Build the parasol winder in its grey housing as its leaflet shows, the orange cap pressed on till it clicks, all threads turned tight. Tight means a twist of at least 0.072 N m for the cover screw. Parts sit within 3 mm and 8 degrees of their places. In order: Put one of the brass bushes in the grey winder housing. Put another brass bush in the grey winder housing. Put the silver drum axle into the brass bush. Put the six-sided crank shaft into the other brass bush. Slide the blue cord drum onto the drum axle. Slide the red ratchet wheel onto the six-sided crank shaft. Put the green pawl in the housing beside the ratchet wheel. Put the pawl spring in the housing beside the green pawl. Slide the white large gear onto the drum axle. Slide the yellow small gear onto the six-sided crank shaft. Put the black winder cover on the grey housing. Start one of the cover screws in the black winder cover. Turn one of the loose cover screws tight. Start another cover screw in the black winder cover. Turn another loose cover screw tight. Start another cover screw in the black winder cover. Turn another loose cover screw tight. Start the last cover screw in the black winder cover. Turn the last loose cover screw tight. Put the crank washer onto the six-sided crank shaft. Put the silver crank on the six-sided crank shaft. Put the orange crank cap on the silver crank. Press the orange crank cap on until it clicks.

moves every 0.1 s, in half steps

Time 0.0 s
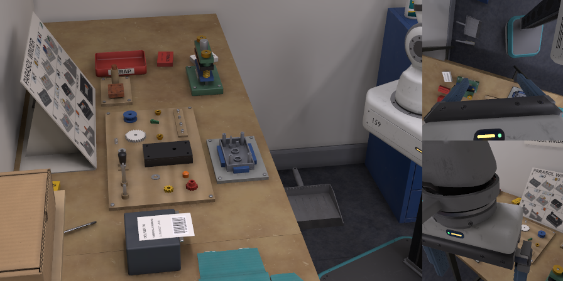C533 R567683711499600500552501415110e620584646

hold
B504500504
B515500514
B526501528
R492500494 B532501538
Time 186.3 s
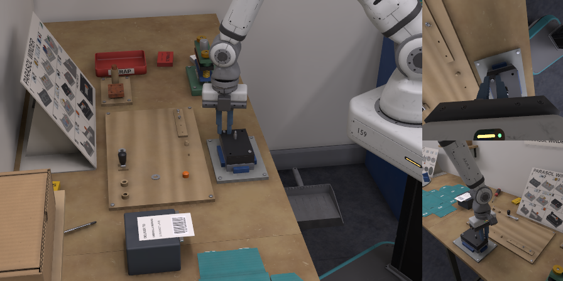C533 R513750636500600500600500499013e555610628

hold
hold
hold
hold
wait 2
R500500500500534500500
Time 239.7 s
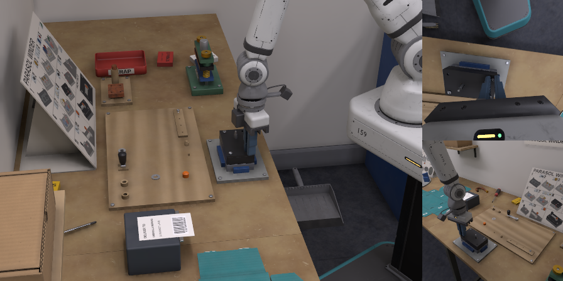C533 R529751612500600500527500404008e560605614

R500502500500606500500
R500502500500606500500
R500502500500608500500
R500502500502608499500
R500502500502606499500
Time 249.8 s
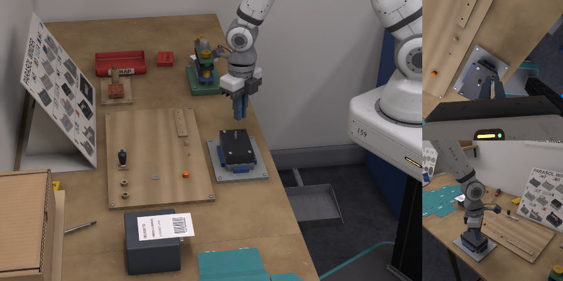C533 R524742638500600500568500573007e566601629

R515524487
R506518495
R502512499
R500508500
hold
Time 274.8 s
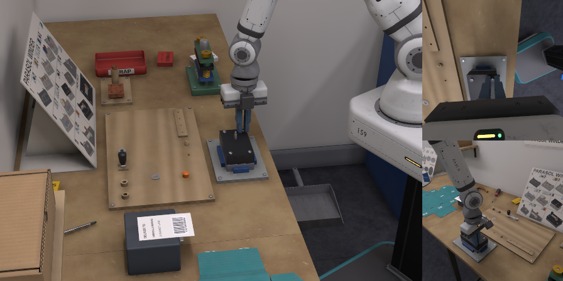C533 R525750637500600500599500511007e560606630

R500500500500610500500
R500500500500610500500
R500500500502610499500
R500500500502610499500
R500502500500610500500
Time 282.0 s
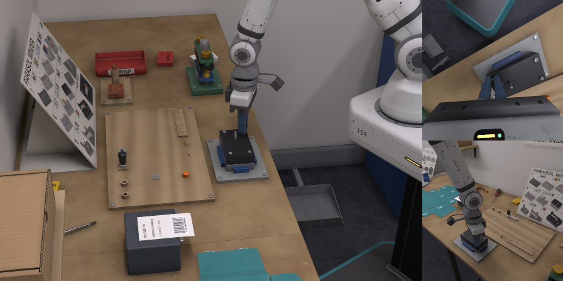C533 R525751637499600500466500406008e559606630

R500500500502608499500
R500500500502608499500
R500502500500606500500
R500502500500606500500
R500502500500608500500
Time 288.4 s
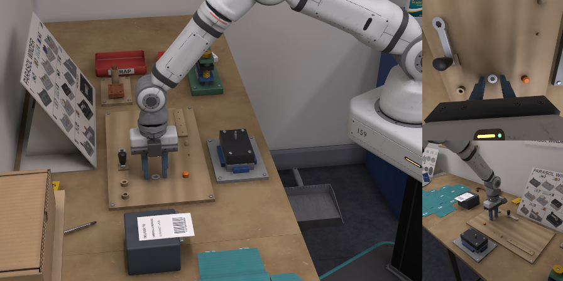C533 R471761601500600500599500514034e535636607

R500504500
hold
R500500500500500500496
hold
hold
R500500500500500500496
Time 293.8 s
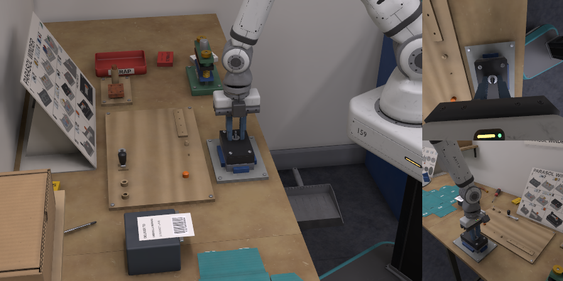C533 R520750628500600500599500514020e557607624

hold
hold
R500500500500500500510
R500500500500500500507
hold
hold
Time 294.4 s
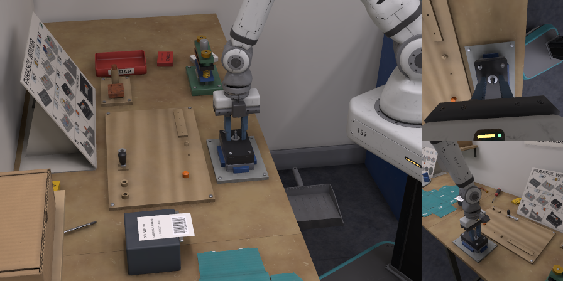C533 R520751628500600500599500514027e557607624

R500490500
R500474500
R494458499500500500505
R482446500
R452448498
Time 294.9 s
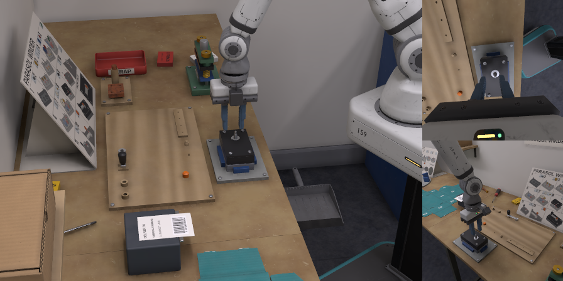C533 R517741628500600500599500514032e563602623

R421462498
R397480497
R389492498
R389498498
R389502498
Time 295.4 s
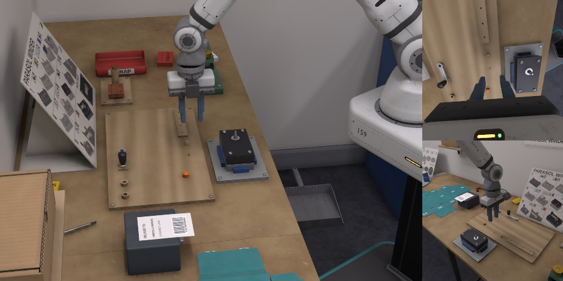C533 R489737627500600500599500514032e554609622

R389508498
R389512498500498500500
R391516496
R392520498
R399530497
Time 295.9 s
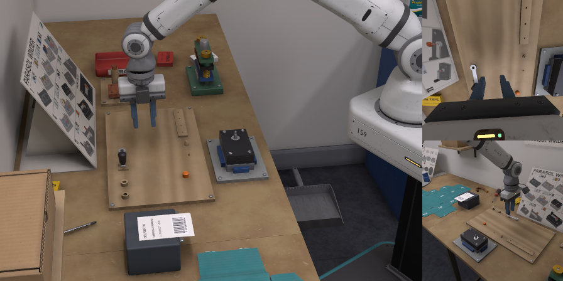C533 R460741626501600500599499515032e539629622

R411542498
R432548499
R459548500
R482542500
R493530501
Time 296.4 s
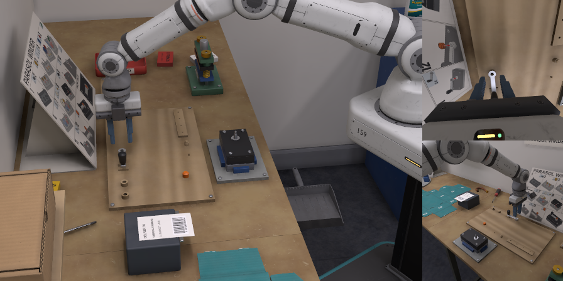C533 R447753626501600500599499515032e529650622

R498518501
R500510500
R500506500
hold
hold
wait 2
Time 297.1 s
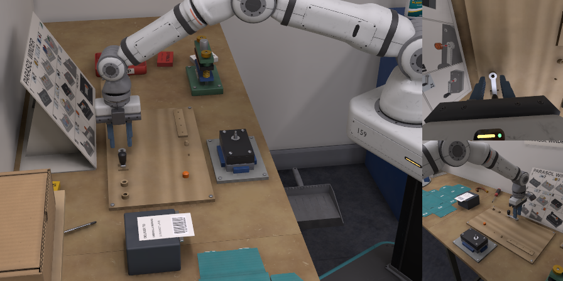C533 R447755626500600500599500515032e528652622

hold
R503514500500498500500
R503526500
R502528499500498500500
R500520500
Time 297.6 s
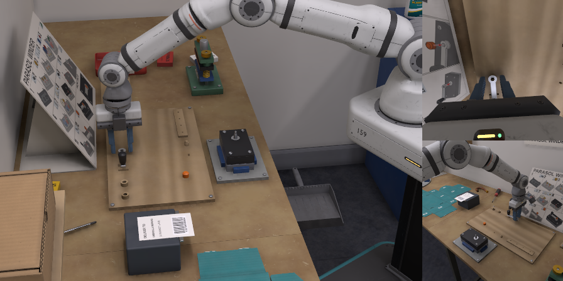C533 R447760626500600500599500516032e528655622

R500514500
R500508500
R500504500
hold
R500500500500500500493
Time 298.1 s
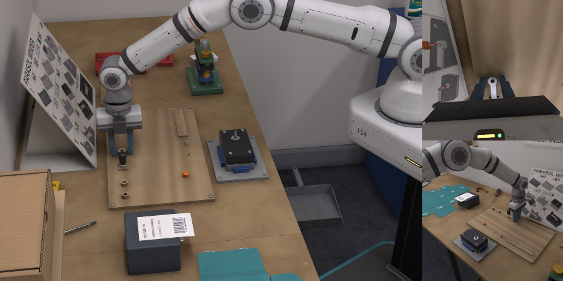C533 R447761626500600500599500516032e527656622

R500498500
hold
R500498500500500500493
hold
R500500500500500500493
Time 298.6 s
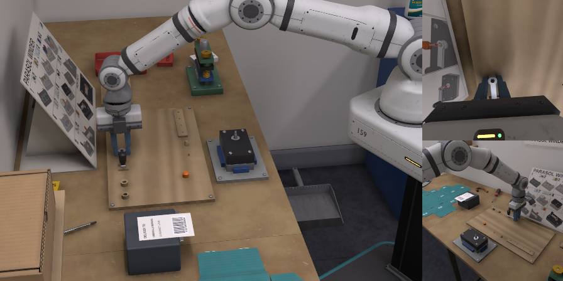C533 R447761626500600500599500516020e527656622

hold
R500500500500500500493
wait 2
R501482502
R506462501
R518436500
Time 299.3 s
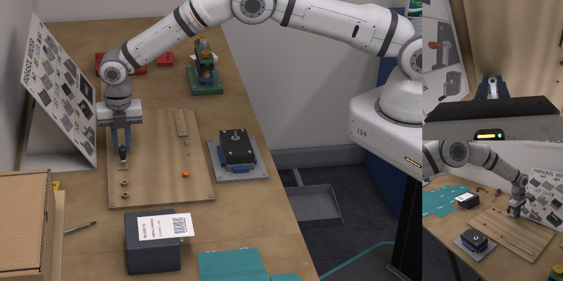C533 R448756626500600500599500516019e528653622

R537424501
R561426502
R582438502
R596454504
R602466504
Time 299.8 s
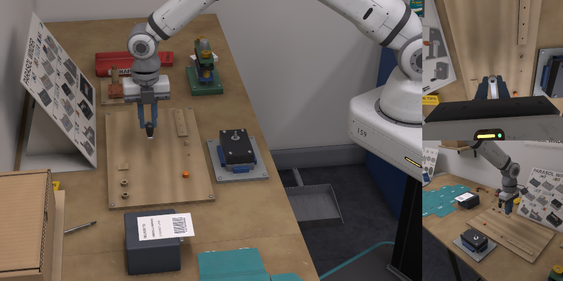C533 R468740626500600500599500516019e540627622

R603476503
R605482502
R606486503
R606490503
R606494503500502500500
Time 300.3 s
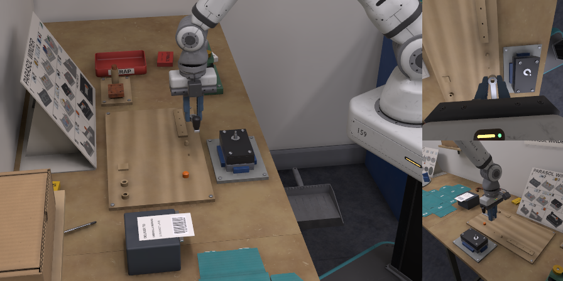C533 R496736627500600500599500516019e555609622

R605498502
R598506503
R585514503
R562522503
R540526501
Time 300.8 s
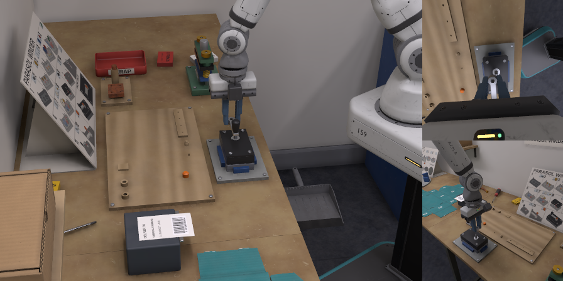C533 R518739628499600500599501515019e565600623

R521526501
R508522501
R503514500
R500508500
hold
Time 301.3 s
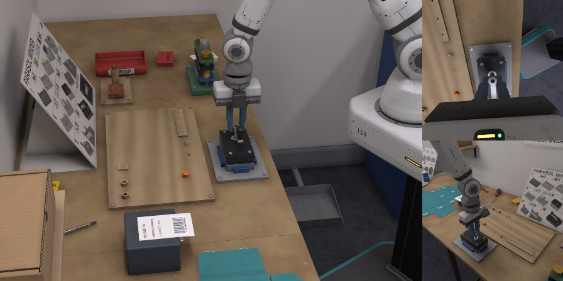C533 R520744628500600500599500515019e563602623

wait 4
R499500498
hold
R500504500
R500508500
R500510500
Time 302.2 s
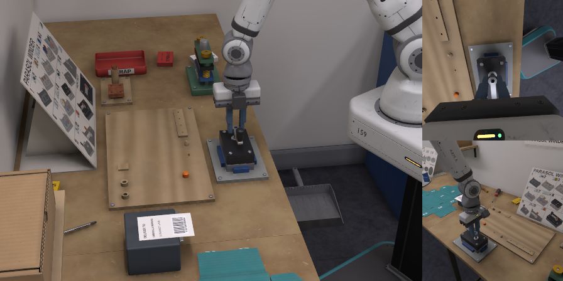C533 R520745628500600500599500515019e562603623

R500510500
R500510500500498500500
R500510500
R500512500
R500514500
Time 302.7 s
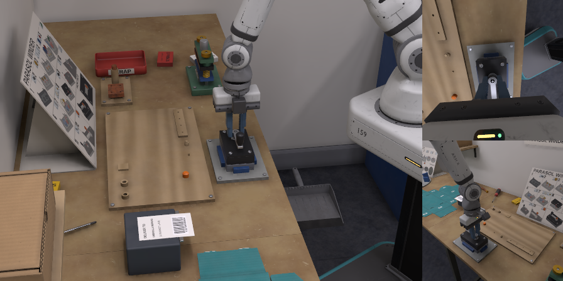C533 R520748628500600500599500516019e559605624

R500510500
R500506500
hold
hold
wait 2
R500500500500500500510
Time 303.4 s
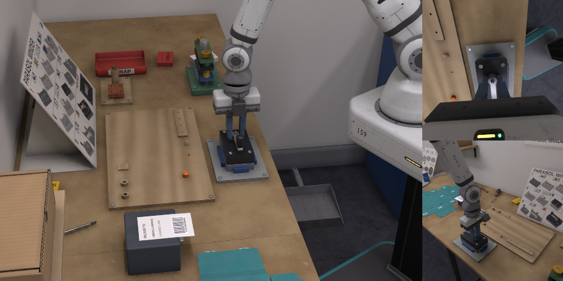C533 R520750628500600500599500516019e558606624

R500500500500500500506
hold
hold
hold
hold
R500482500
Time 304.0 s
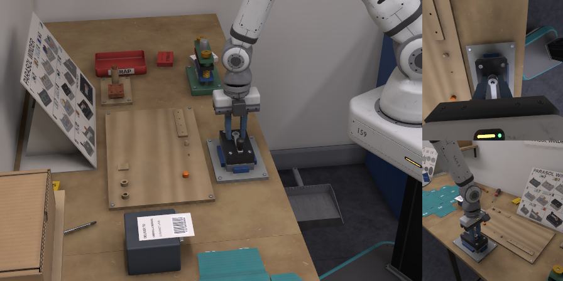C533 R520749628500600500599500516025e558606624

R497464497500500500503
R483452486
R462452469
R438466450500502500500
R424486436
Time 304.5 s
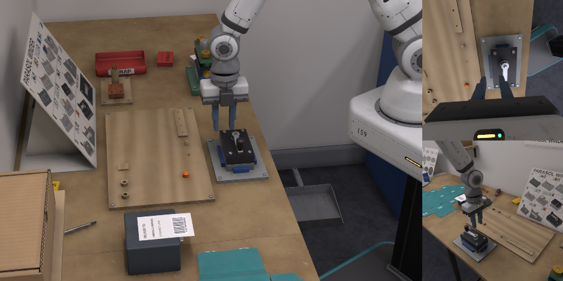C533 R510739620500600500599500515028e562602619

R417508431
R419522432
R427534439500502500500
R440546449
R459550466
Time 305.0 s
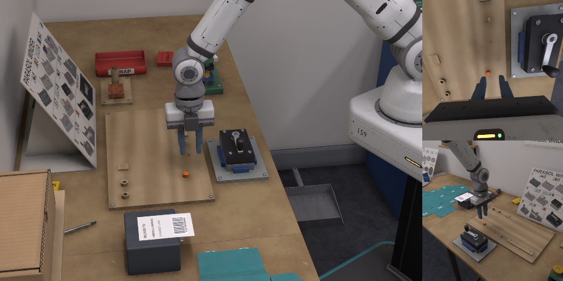C533 R491747604500600501599499514028e550614609

R476546481498500501500
R491534492
R497524497
R500514500
R500510500
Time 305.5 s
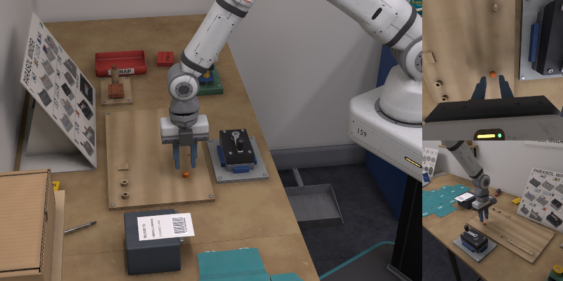C533 R489754602500600500599500514028e544621608

hold
hold
hold
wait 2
R501514502
R501526502
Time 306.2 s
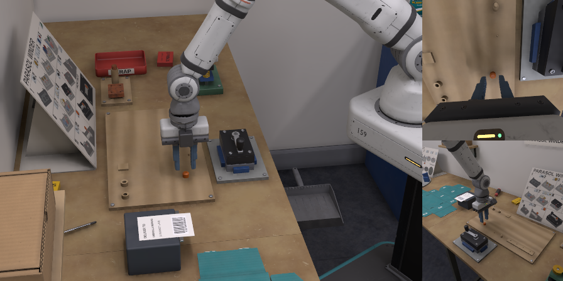C533 R489756602500600500599500514028e543622608

R500528500
R500522500
R500514500
R500508500
hold
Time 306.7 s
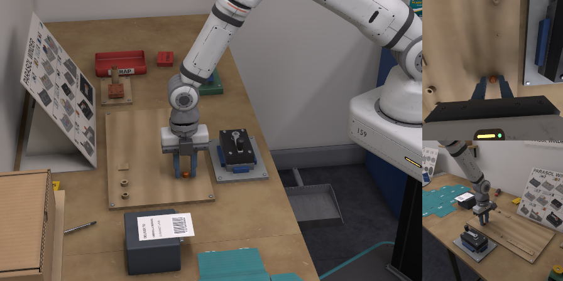C533 R489761602500600500599500514028e541626607

hold
R501500502500500500493
hold
R500500500
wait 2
R500500500500500500493
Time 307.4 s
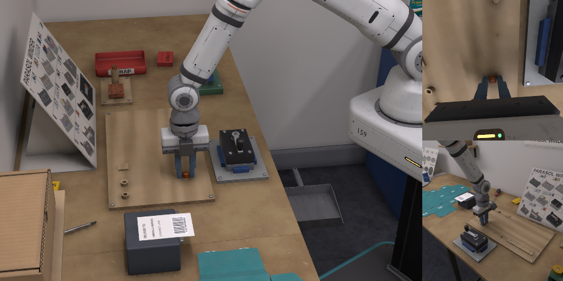C533 R489761602500600500599500514021e541626607

hold
R500500500500500500494
hold
R500500500500500500494
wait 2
R501482502
R505460503
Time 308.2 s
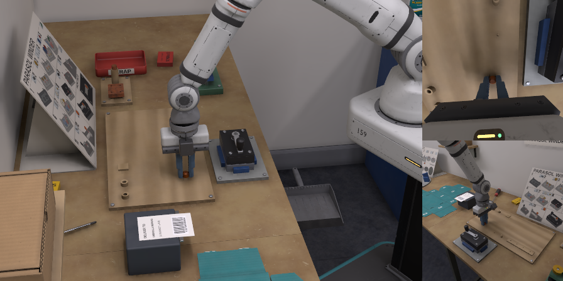C533 R489760602500600500599500514015e542625608

R516434513
R527420524
R547422539
R563436552
R572454560
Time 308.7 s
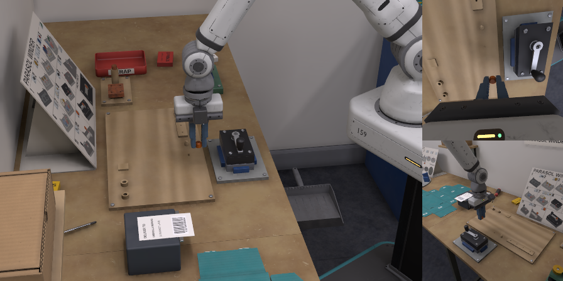C533 R499742610499600500599501514015e555609613

R576468564
R576484562
R570498557
R554514544
R535522531
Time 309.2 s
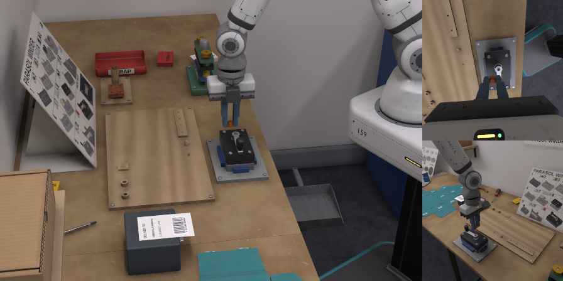C533 R517739625500600500599500514015e565601621

R520524518
R509520508
R504514502
R500508500
hold
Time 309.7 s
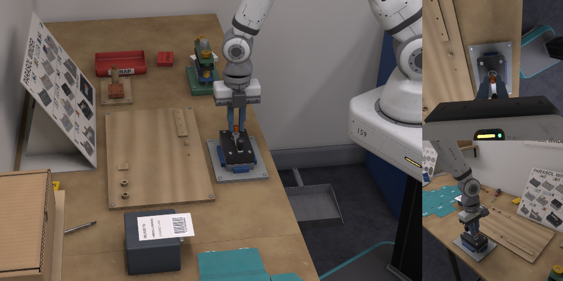C533 R520744628500600500599500514015e563602623

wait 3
R500500500
hold
hold
R500504500
R500508500
R500510500
R500508500
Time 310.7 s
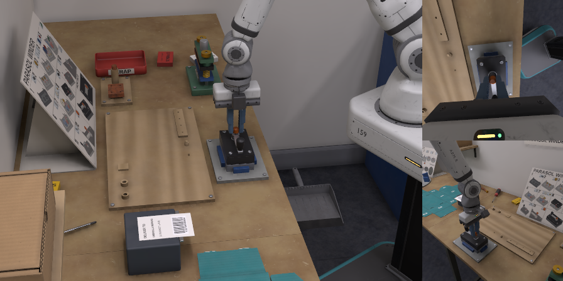C533 R520745628500600500599500514015e561603623

R500506500
R500504500
hold
hold
hold
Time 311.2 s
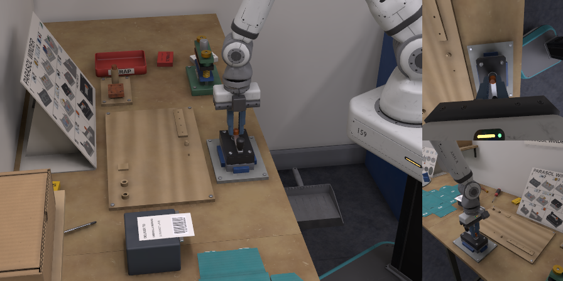C533 R520746628500600500599500514015e561604623

R500500500500502500510
R500500500500502500508
hold
hold
R500496500
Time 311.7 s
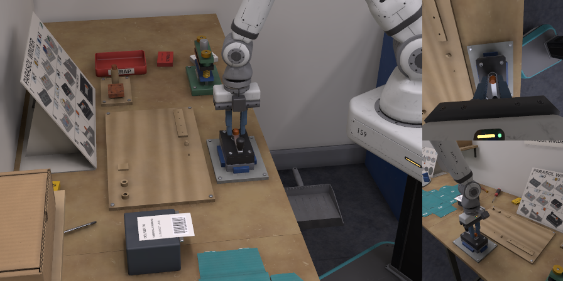C533 R520746628500600500599500513023e561604623

R500488500
R500484500
R500484500
R500488500
hold
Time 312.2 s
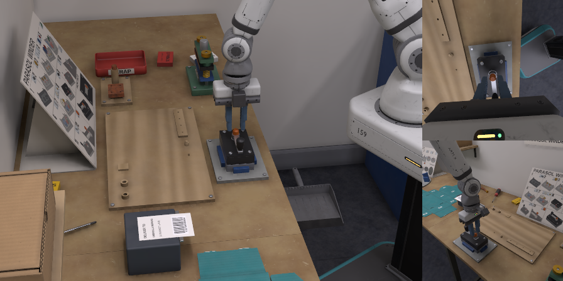C533 R520743628500600500599500513023e563602623

R500498500
R500500500500500500477
hold
hold
hold
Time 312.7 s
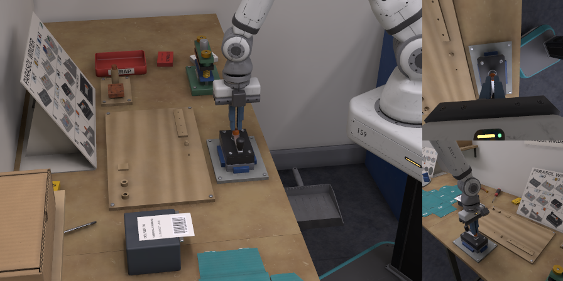C533 R520743628500600500599500513001e563602623

hold
hold
hold
R500506500
R500514500
R500518500
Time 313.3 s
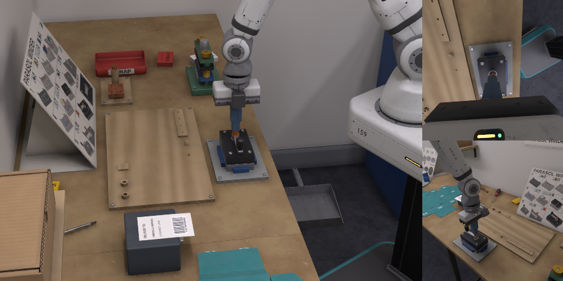C533 R520743628500600500599500513000e562602623

R502522499
R502530499
R502534499
R504534499
hold
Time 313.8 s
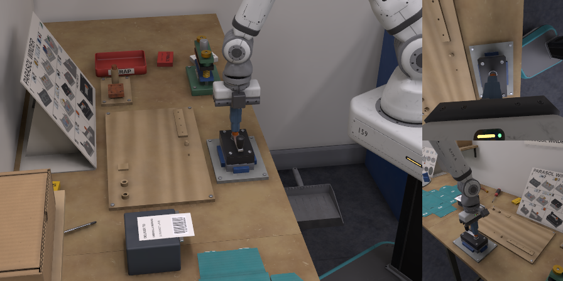C533 R520744628499600501599501513000e562603623

hold
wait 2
R503530500
R503524503
R503514503
R504500502499500498540
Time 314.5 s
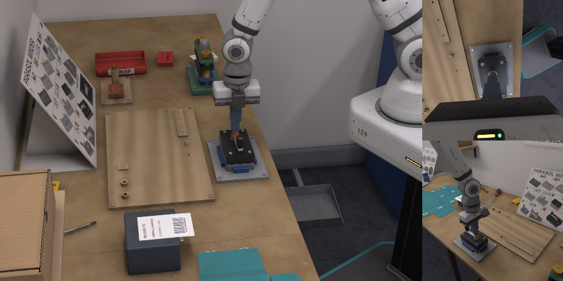C533 R520744628499600500599501513000e562603623

R503480500499500498540
R502456499499500498540
R500432500500500500540
R500422500500500500540
R500428500500500500540
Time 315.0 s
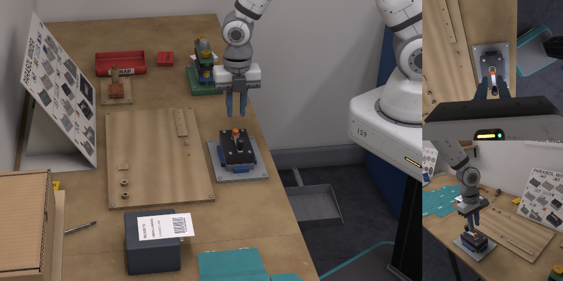C533 R520731628500600500599500514025e572596622

R500442500500500500540
R498460501500500500535
R500474500
R500486500
R500492500
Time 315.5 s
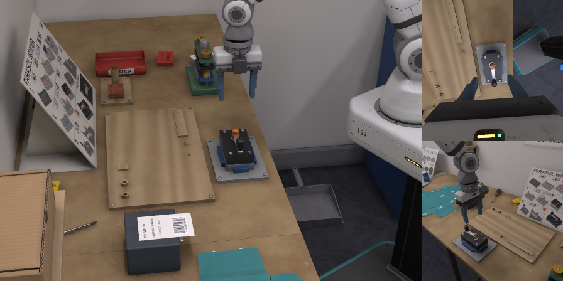C533 R520720628500600500599500514069e580591621

hold
hold
hold
R500514500500500500460
R500530500500500500460
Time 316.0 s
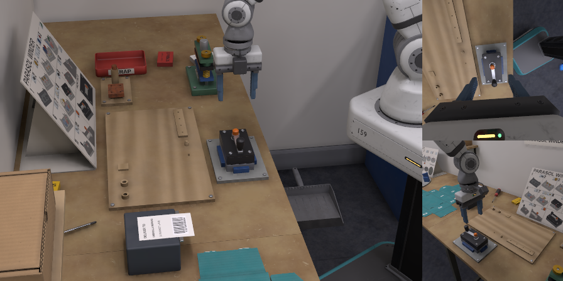C533 R520722628500600500599500514066e580592621

R500540497500500500460
R500544497500500500460
R502546499500500500460
R500548500500500500460
R499548498500500500465
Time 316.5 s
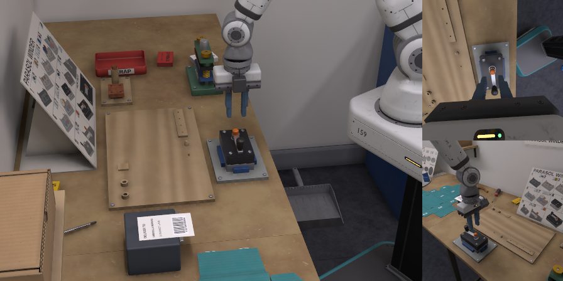C533 R520734628500600500599500514021e570597622

R500546497
R500538497
R500528500
R500514500
R500506500
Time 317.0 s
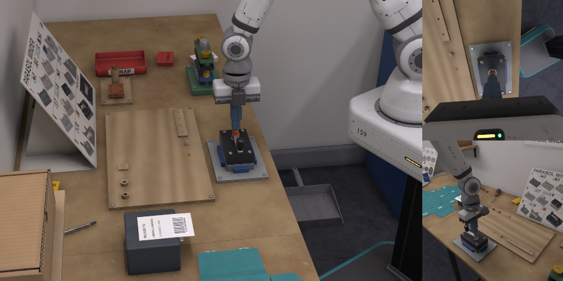C533 R520742628500600500599500514000e564602623

R500508500
R500516500
R500520500
R500520500
R502520499
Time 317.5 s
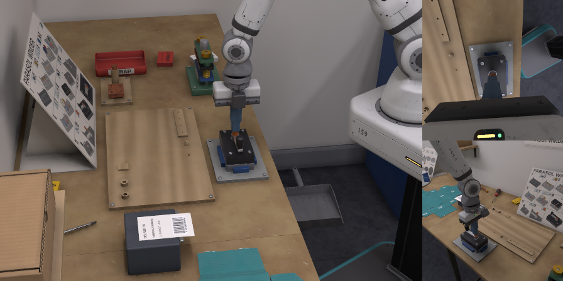C533 R520744628499600500599501513000e562603623

hold
hold
hold
hold
R503520500
R503518503
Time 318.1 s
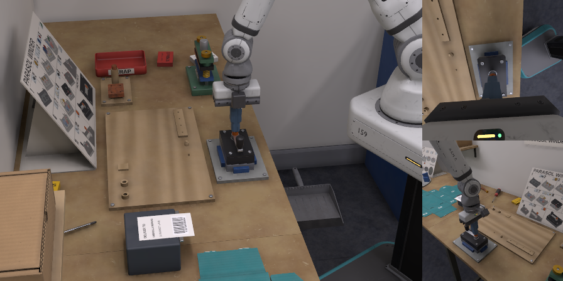C533 R520744628499600500599501514000e562603623

R503508503
R503494500499500498540
R502472499500500500540
R500448500500500500540
R501430502500500500540
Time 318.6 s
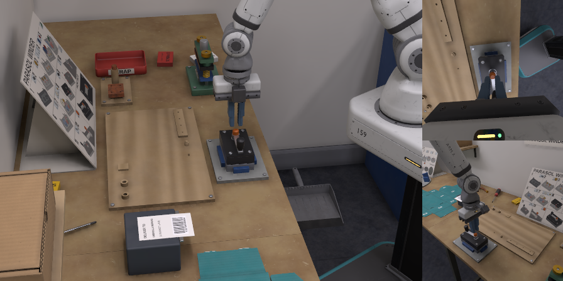C533 R520738628500600500599500514015e567599623

R498424501500500500540
R500432500500500500540
R500446500500500500537
R500464500
R500478500
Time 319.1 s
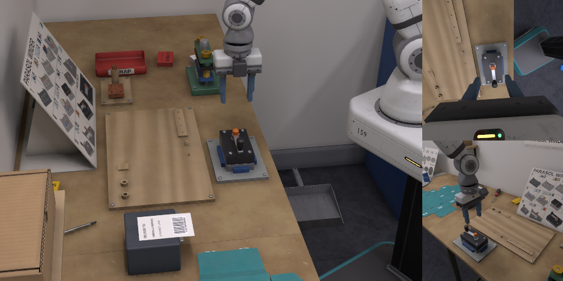C533 R520722628499600500599501514060e579592621

R500486500
R500492500
hold
R500500500
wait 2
R500514500500500500460
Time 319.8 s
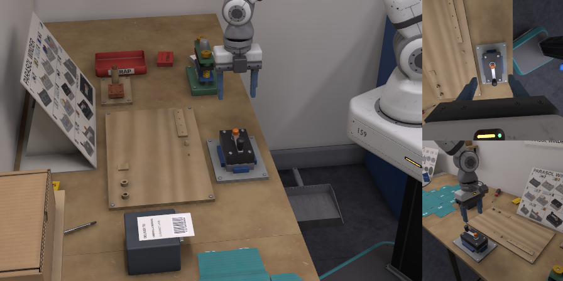C533 R520720628500600500599500514070e581591621

R500530500500500500460
R500542500500500500460
R500546497500500500460
R500548497500500500460
R500548500500500500460
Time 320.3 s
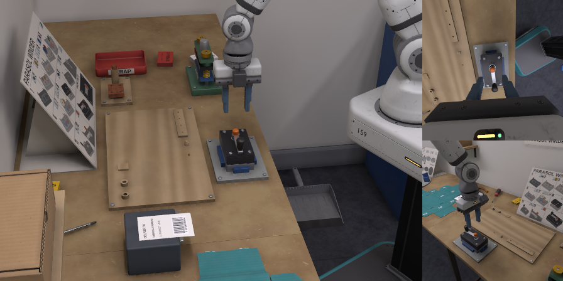C533 R520731628500600500599500514037e572596622

R500548500500500500463
R502546499
R500538497
R499528498
R500516500
